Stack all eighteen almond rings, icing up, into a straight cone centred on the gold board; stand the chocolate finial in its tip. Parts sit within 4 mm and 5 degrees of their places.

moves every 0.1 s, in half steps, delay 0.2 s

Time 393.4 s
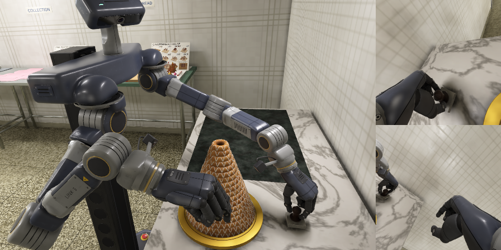C525 R505595343542590490588457481012t515528624i515567626m507543574r490540566l478539559e403612360 L571646393500600500434500575011t515474624i516438626m506457574r490460566l479461559e521595485

Lt500497499i501505498
Lt500495498i501508497m500500498r500500497l500499498
Lm501500497l501500497
Lt501494499i501506498r500500497l501500497
Lm500500497r500500497l501499498
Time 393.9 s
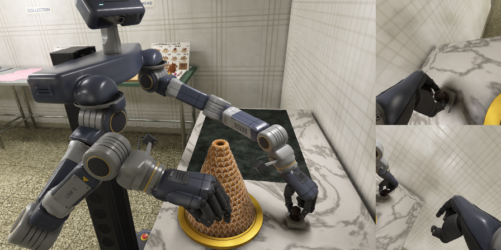C525 R505595343542590490588457481012t515528624i515567626m507543574r490540566l478539559e403612360 L571646393500600500434500575007t515471624i516442626m506457573r490460565l478461559e521595485

Lt501495499m500500497r500500497l500499498
hold
L498494502m500500497r500499498l500499498
L498486502
L497468503
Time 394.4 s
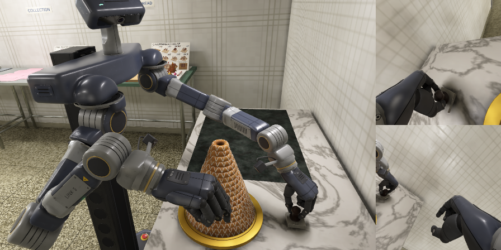C525 R505595343542590490588457481012t515528624i515567626m507543574r490540566l478539559e403612360 L571646393500600500434500575007t515471624i516442626m507456569r490460561l479460555e521595485

L497448503500502500500
L491428504e513468505
L481410506500504500500e517462511
L471402509500508500500e517462512
L465402510500510500500
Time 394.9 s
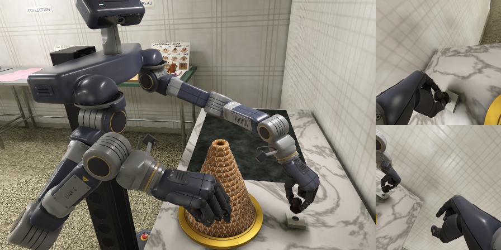C525 R505595343542590490588457481012t515528624i515567626m507543574r490540566l478539559e403612360 L571635393500600500434500576007t515471624i516442626m507456567r490459559l479459553e523591486

L459404511500510500500
L457404510500512500500
L457404510500514502500
L456406512500516502500
L456406512500516500500e505452497
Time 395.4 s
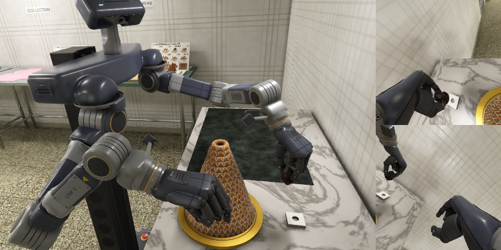C525 R505595343542590490588457481012t515528624i515567626m507543574r490540566l478539559e403612360 L562612395501600499440501580007t515471624i516442626m507456567r490459559l479459553e527582490

L456406512500516500500e504448499
L448410514502518500500
L440416514502522502500
L425432515500524502500
L414456520500526500500
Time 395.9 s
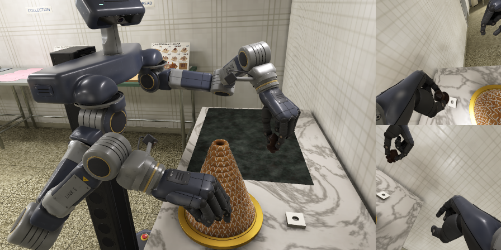C525 R505595343542590490588457481012t515528624i515567626m507543574r490540566l478539559e403612360 L549584398501600500455500589007t515471624i516442626m507456567r490459559l479459553e528570490

L407480523500526500500e504502507
L405500524500524502500e502514508
L415512522500518502500e504518507
L434518517500512502500
L455514510500508500500
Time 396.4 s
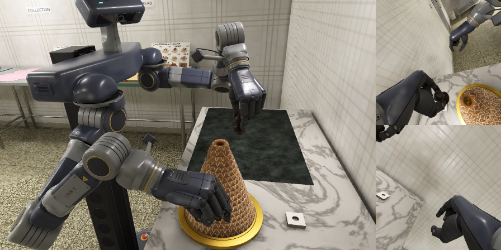C525 R505595343542590490588457481012t515528624i515567626m507543574r490540566l478539559e403612360 L526573403501600500477500597007t515471624i516442626m507456567r490459559l479459553e529568491

L475510508
L489504505
L497502503500500502500
hold
L498498502
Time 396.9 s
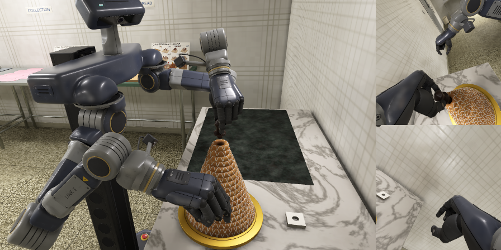C525 R505595342542590490588457481012t515528624i515567626m507543574r490540566l478539559e403612359 L515577405501600500483500599007t515471624i516442626m507456567r490459559l479459553e529571492

hold
L498502502
L498510502
L498516502
L498520502
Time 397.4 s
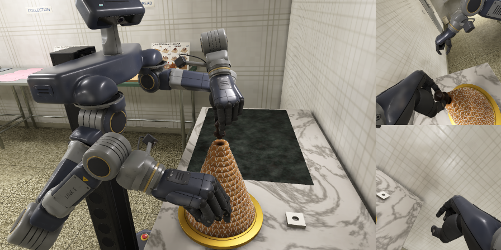C525 R505595343542590490588457481012t515528624i515567626m507543574r490540566l478539559e403612360 L515577405500600500484500599007t515471624i516442626m507456567r490459559l479459553e529571492

L498518502
L498516502
L499512504
L499508504
L498504502
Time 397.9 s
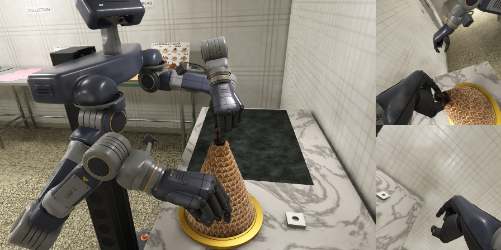C525 R505595343542590490588457481012t515528624i515567626m507543574r490540566l478539559e403612360 L515582405500600500484500599007t515471624i516442626m507456567r490459559l479459553e529575493

hold
hold
Lt501496499i501505499
L498496502t500499500i500502500
Lt500501500i500499500
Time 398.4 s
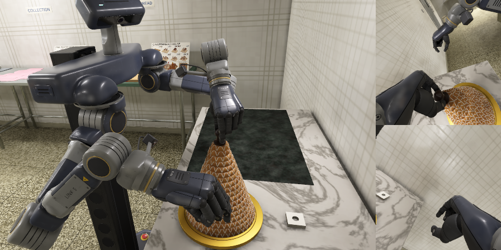C525 R505595343542590490588457481012t515528624i515567626m507543574r490540566l478539559e403612360 L515584405500600500484500599007t515471624i516442626m507456567r490459559l479459553e529576493

L497496503t500502500i500498500
L497494505t500503500i500497500
L499494504t500504500i499496500
L498492502t500511500i499486499m500500502r500500502l500500502
L498488502t500518500i499478499m500500505r500501504
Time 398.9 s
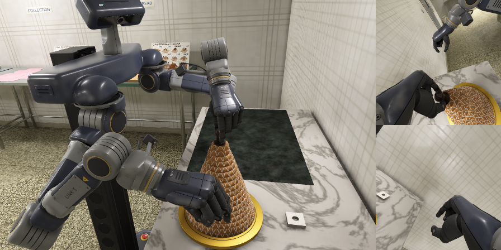C525 R505595343542590490588457481012t515528624i515567626m507543574r490540566l478539559e403612360 L515583405500600500484500599010t515473624i516440626m507456567r490459559l479459553e529576493

L498482502t500517500i500479500m500500505r500501504l501502503
L497474503t500509500m500500505r500500504l501502503
L497466503i500495500r500500502l500502503
L498456502r500500502l500500502
L498448502
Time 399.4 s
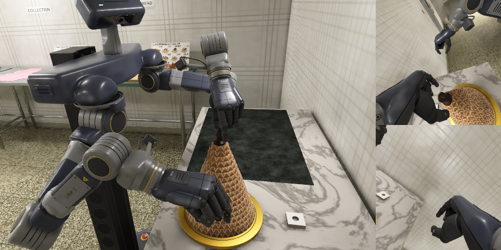C525 R505595343542590490588457481012t515528624i515567626m507543574r490540566l478539559e403612360 L515579405500600500483500599042t515492624i515415626m507457572r490460564l479461557e529573492

L497444505l500500501e496458493
L497442513
L498442527
L498456554
L498474582
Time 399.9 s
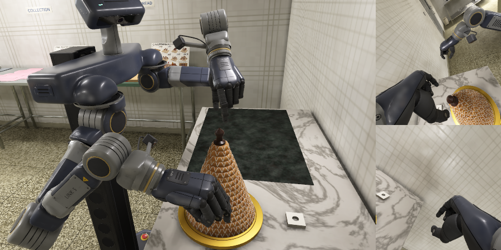C525 R505595342542590490588457481012t515528624i515567626m507543574r490540566l478539559e403612360 L515564406500600500484500599043t515493624i515414626m507457574r490460566l478461559e528563489

L499488597e519498574
L497496597e518486596
L497500597500500500500e511484604
L497500593e504486606
L497500585e498494589
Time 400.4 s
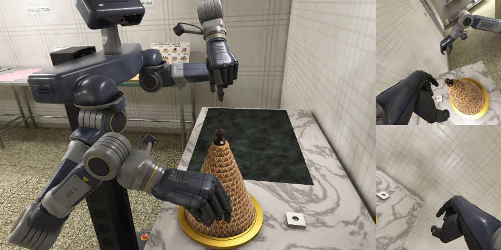C525 R505594343542590490588457481012t515528624i515567626m507543574r490540566l478539559e403612359 L515559429500600500483500599043t515493624i515414626m507457574r490460566l478461559e532560505

L496500573e492494574
L497500552e492496555
L498498535e492494539
R498498502 L498498519e495494522
hold
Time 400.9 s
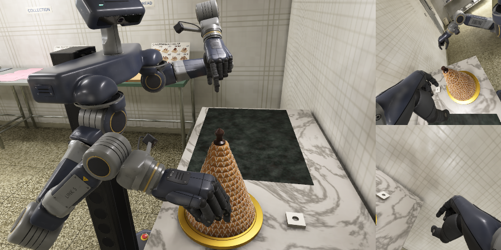C525 R505595343542590490588457481012t515528624i515567626m507543574r490540566l478539559e403612360 L515559447500600500483501599043t515493624i515414626m507457574r490460566l478461559e531558528

hold
hold
L498500502
hold
hold
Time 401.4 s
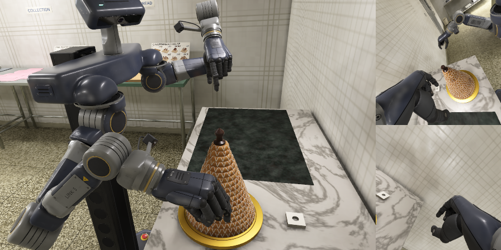C525 R505595343542590490588457481012t515528624i515567626m507543574r490540566l478539559e403612360 L515559449500600500483500599043t515493624i515414626m507457574r490460566l478461559e530557531

hold
hold
hold
hold
hold
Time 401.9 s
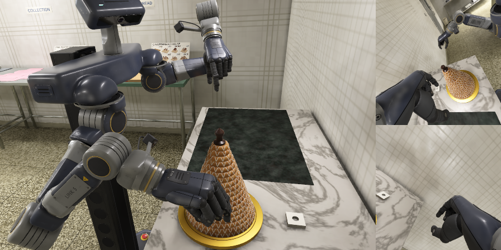C525 R505594343542590490588457481012t515528624i515567626m507543574r490540566l478539559e403612360 L515559449500600500483500599043t515493624i515414626m507457574r490460566l478461559e530557531

done
